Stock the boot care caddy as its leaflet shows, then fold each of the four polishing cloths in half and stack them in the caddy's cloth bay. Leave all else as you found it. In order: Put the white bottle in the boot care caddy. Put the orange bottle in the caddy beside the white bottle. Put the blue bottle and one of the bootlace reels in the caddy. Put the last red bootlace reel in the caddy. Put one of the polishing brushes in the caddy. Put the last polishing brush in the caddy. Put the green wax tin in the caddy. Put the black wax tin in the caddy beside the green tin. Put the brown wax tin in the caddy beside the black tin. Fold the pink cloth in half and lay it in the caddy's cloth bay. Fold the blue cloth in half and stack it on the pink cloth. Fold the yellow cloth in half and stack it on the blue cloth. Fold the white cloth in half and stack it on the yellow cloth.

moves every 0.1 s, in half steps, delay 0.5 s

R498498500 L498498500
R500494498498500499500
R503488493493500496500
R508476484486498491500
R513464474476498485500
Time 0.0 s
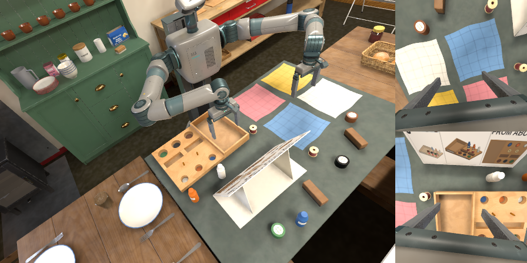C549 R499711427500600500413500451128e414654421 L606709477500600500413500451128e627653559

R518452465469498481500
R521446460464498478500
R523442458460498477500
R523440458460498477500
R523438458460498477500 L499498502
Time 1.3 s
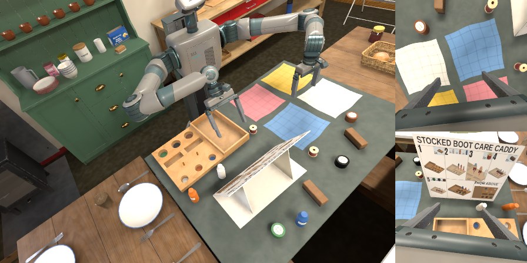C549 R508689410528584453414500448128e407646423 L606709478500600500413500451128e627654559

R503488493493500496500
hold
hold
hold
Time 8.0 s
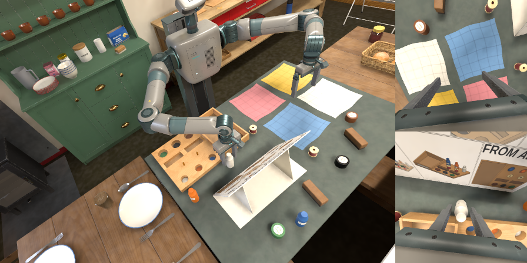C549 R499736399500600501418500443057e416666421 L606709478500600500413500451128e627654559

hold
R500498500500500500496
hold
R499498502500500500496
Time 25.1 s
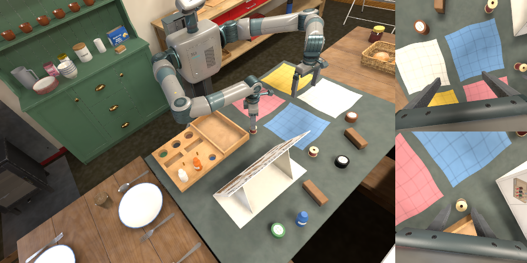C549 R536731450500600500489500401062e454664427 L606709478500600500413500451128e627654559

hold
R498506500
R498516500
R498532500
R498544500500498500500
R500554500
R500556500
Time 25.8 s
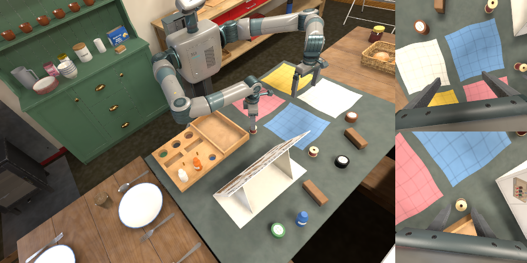C549 R535731450500600500489500401062e453664427 L606709478500600500413500451128e627654559

R500546500
R498532500
R498516500500500500500
hold
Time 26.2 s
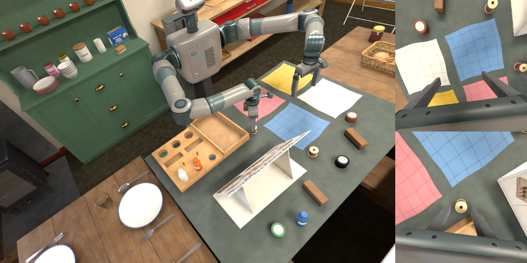C549 R536737450500600500490500401062e454668427 L606709478500600500413500451128e627654559

hold
hold
R498500500500500500497
hold
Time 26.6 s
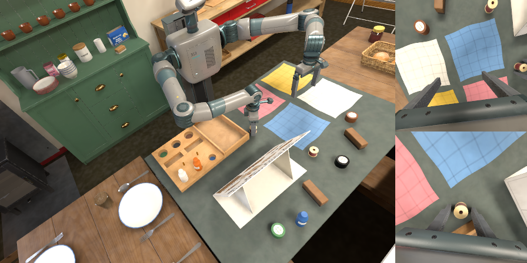C549 R536745450500600500490500400062e454672427 L606709478500600500413500451128e627654559

R498498500500500500497
hold
R498498500500500500497
hold
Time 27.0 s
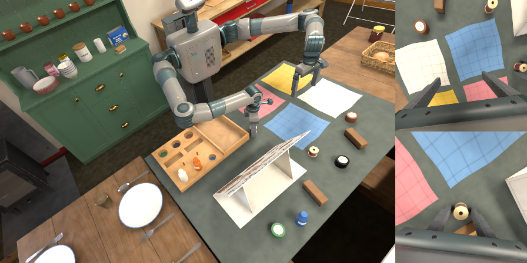C549 R536746450500600500490500400059e454672427 L606709478500600500413500451128e627654559

R496498501500500498497
hold
R496498501500500500497
R498498500500500500500
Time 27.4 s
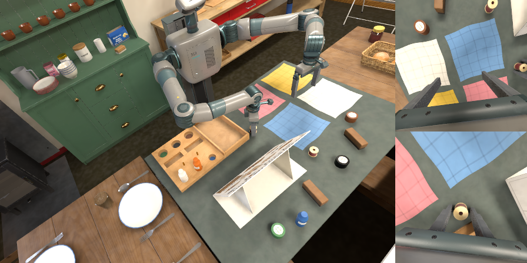C549 R536746450500600500490500400053e454672427 L606709478500600500413500451128e627654559

R499498502500500500497
hold
R498498500500500500497
hold
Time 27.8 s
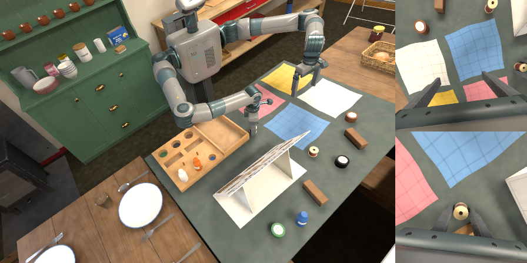C549 R536746450500600500490500400047e454672427 L606709478500600500413500451128e627654559

R498498500500500500497
hold
R498498500500500500497
hold
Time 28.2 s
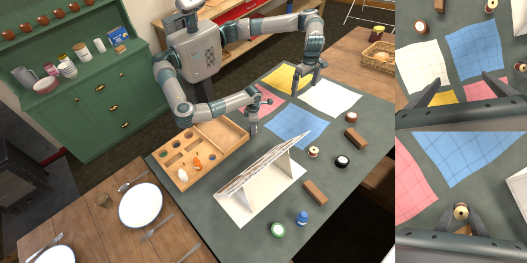C549 R536746450500600500490500400041e454672427 L606709478500600500413500451128e627654559

hold
R496498501500500500497
hold
hold
hold
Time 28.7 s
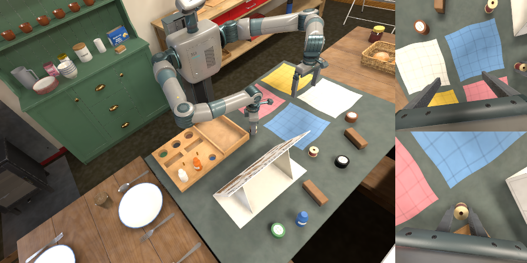C549 R536746450500600500490500400038e454672427 L606709478500600500413500451128e627654559

hold
R499492502e502494501 L498492500e499494496
R499482502e502484501 L498480500e499484496
R499466502e502468501 L496464501e499468496
R498452500e500456500 L496452501e499456494
R498438500e500446500 L496438501e499448494
R498432500e500442500 L496432501e499442494
R498432500e500440500 L496432501e499442494
R498436500e500442500 L498434500e499442494
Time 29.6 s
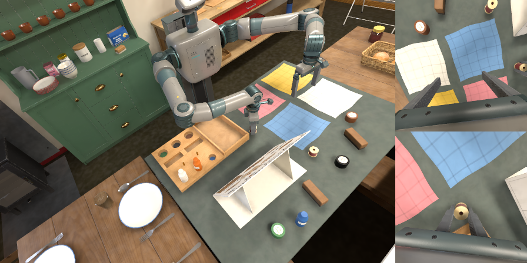C549 R536744450500600500490500400037e454669427 L607707477500600500413500451128e627651559

R498440500e500444500 L498440500e499444494
R498442500e500446500 L498442500e499446494
R496444501e500448500 L496444501e499448496
R496444501e500450500 L496444501e499450496
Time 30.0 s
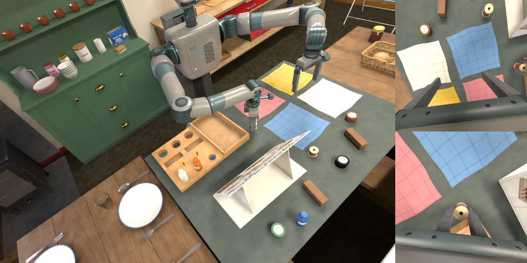C549 R536734450500600500490500400037e454659427 L606697478500600500413500451128e627641559

R496450501e500454500 L496448501e499452496
R498450500e502454501 L499450502e499454494
R498450500e502452501 L499450502e499452496
R498446500e502450501 L498446500e499450494
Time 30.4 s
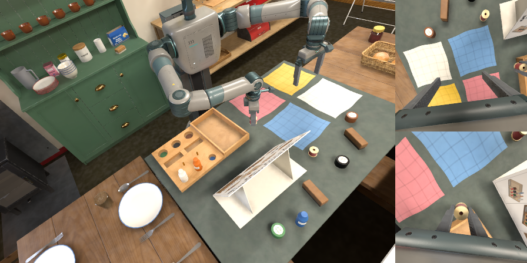C549 R536724450500600500490500400037e454649427 L607687477500600500413500451128e627631559

R499444502e500450500 L496444501e499448494
R497448503e500452500 L496446501e499452494
R496454501e500456502 L496454501e499456494
R498466500e500464502 L496466501e499462496
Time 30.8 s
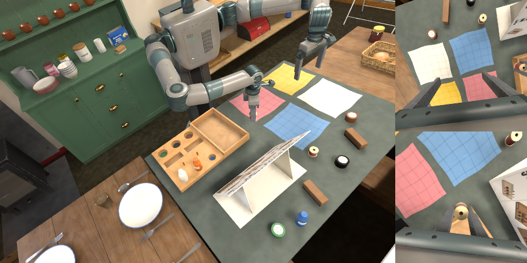C549 R536715450500600500490500400037e454641427 L606679478500600500413500451128e627623559

L496480501
hold
hold
R496496501
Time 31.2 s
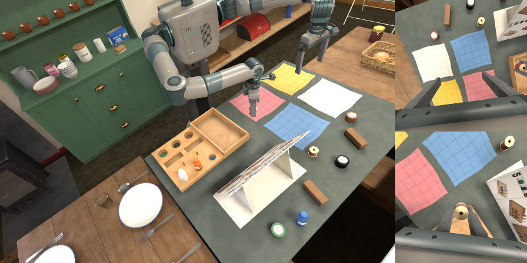C549 R536706450500600500490500400037e454632427 L607670478500600500413500451128e627614559

hold
hold
hold
B503500495
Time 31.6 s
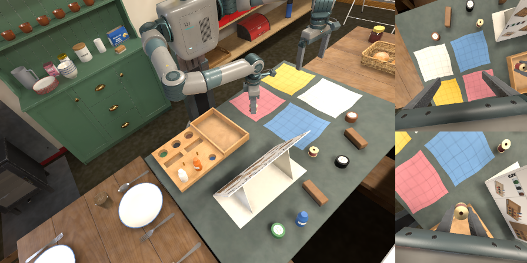C549 R536703450499600500490500400037e454630427 L606667478500600500413500451128e627611559

B508500484
B515499471
B521498459
B527497448
